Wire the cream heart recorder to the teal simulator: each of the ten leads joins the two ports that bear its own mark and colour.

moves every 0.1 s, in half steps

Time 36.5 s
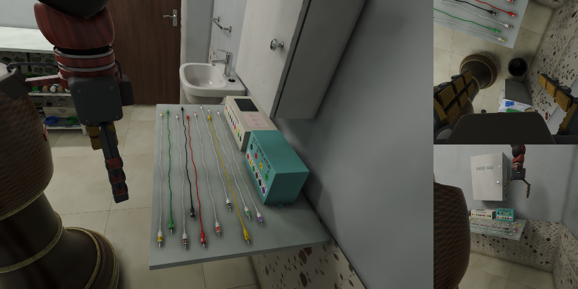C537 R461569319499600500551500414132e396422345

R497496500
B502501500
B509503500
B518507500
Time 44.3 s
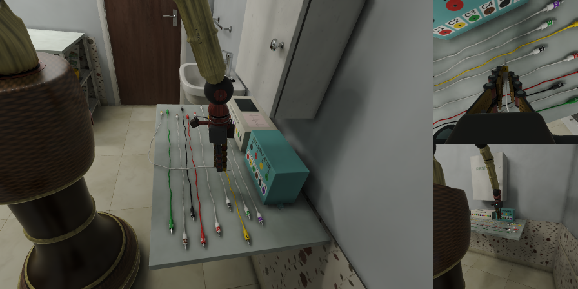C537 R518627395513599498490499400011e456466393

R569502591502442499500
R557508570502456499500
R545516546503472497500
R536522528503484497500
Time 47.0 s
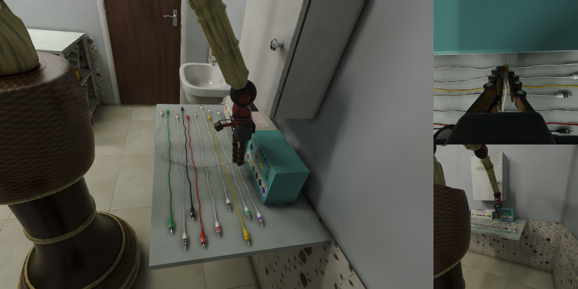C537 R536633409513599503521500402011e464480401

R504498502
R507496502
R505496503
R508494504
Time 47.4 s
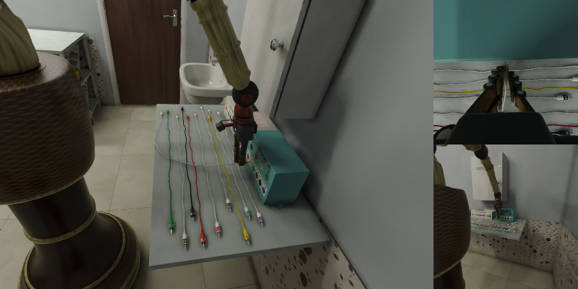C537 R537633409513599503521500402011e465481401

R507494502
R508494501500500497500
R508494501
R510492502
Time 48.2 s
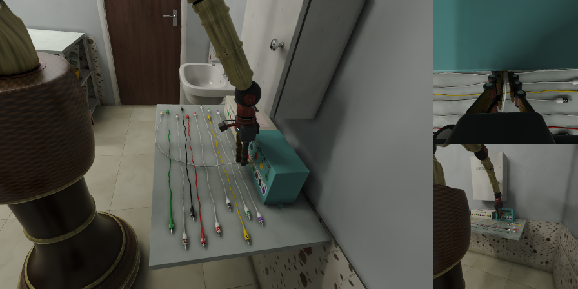C537 R539633409513599502521500402011e465482402

R507490502
R511490504
R514488504
R514488504501500494500
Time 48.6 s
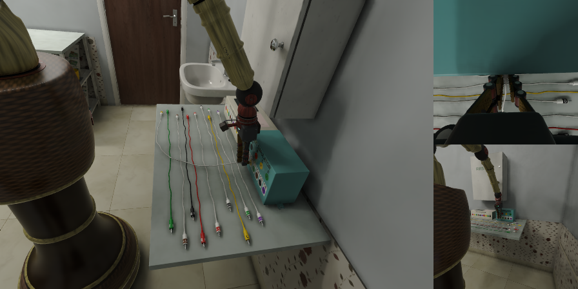C537 R540633409512599502521500402011e466482402

R515486503
R515486503
R518484503502500493500
R521482504
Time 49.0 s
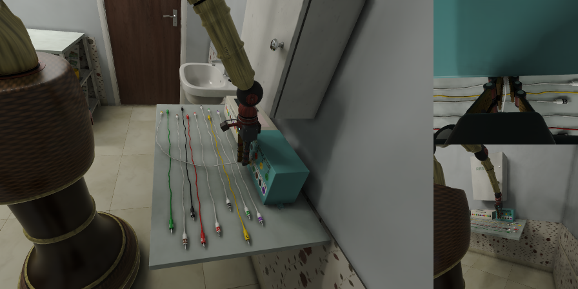C537 R541633409512599503520500402011e466483402

R521482504501500492500
hold
hold
R524484504
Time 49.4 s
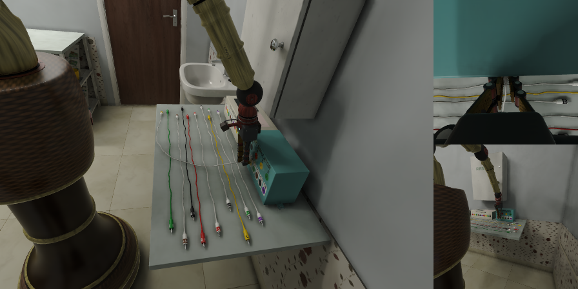C537 R541633409513599502520500402011e466483402

R527484504502500490500
hold
hold
hold
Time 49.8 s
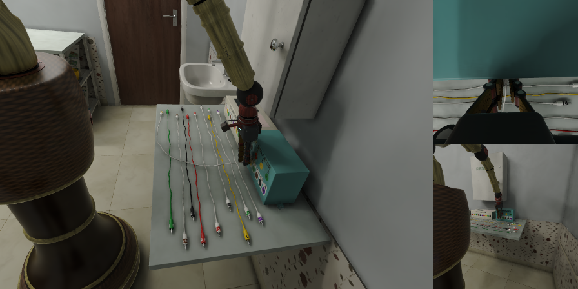C537 R542633410514599503521500402011e466483402

hold
hold
hold
R504490502500500497500
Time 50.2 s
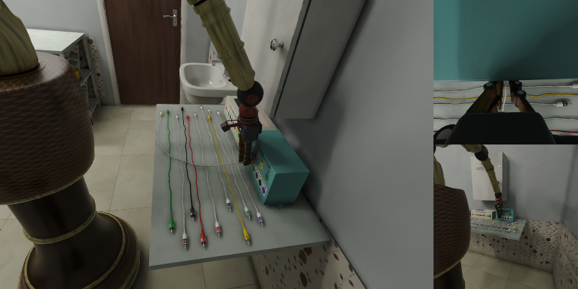C537 R542633410514599503521500402011e466483402

R494494499500500500500
R492496499
hold
hold
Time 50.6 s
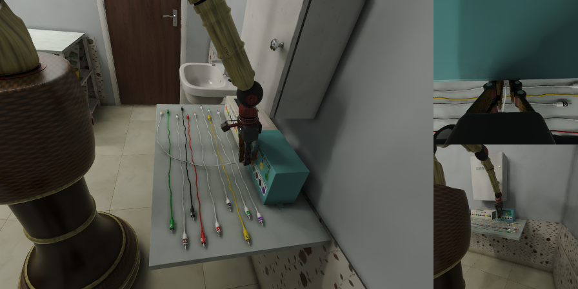C537 R542633410514599503521500402011e466482401

R492496499500500503510
R492496499500500503508
hold
hold
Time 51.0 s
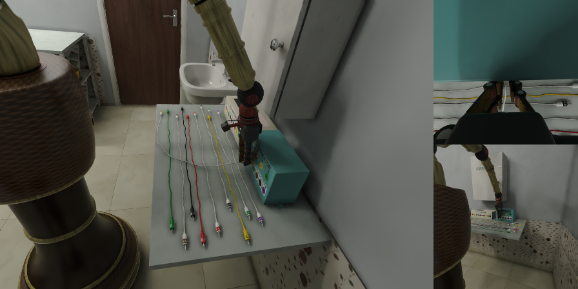C537 R542633410514599503521500402011e466482401

hold
hold
hold
hold
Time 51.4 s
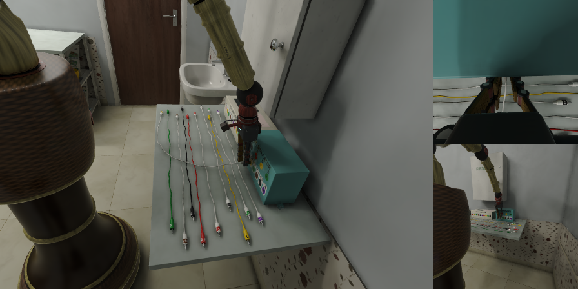C537 R541633409513599503521500402019e466482401

hold
hold
hold
hold
R489470496500502500500
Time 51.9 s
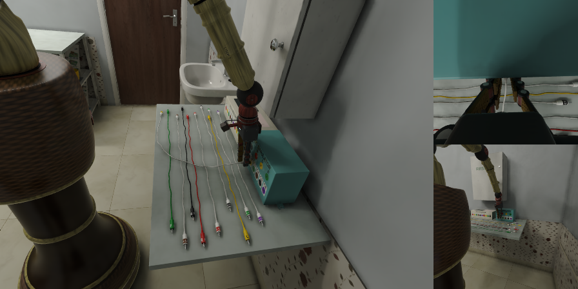C537 R541633409513599503521500402019e466482401

R479450486500510500515
R469444453499538498500
R459464418500568500500
R462480399500590500500
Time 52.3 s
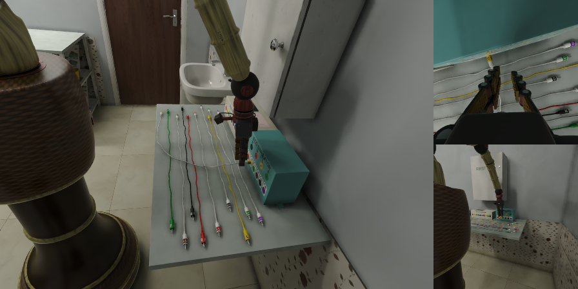C537 R535624398514599499489500401028e462472398

R468492400501596502500
R475500409498598501500
R485502415498598501500
R496506416498598501500
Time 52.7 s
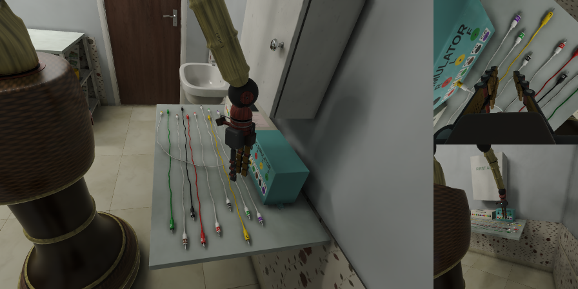C537 R531625382511599492435500424034e461471390

R512508410498594501500
R530512416498576501500
R542514427499556498500
R540512447499536498500
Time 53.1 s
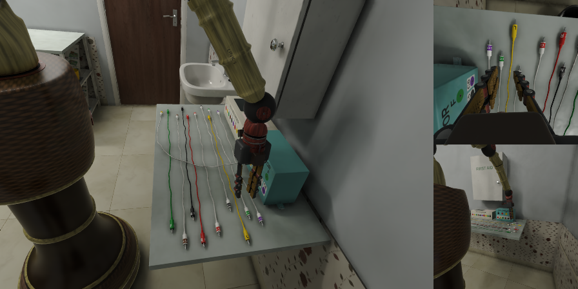C537 R537628364504599487404500472034e464480382

R529506466499522498500
R514500486499510498500
hold
R496496501
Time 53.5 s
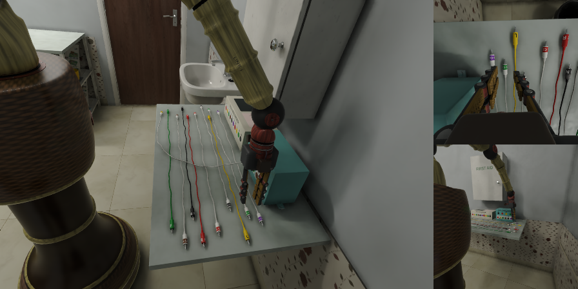C537 R540629361503599486402500478034e466484380

hold
hold
R498512504500500500485
R499528508
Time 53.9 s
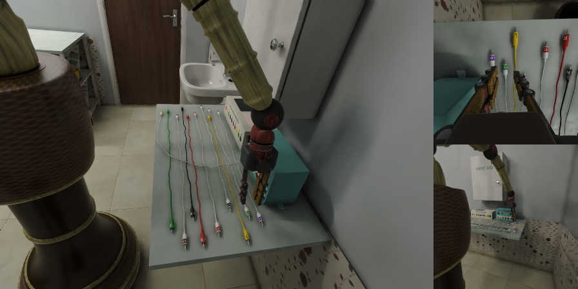C537 R540631361503599486402500478034e466485380

R498544510
R501544507
R498538504
R497530503
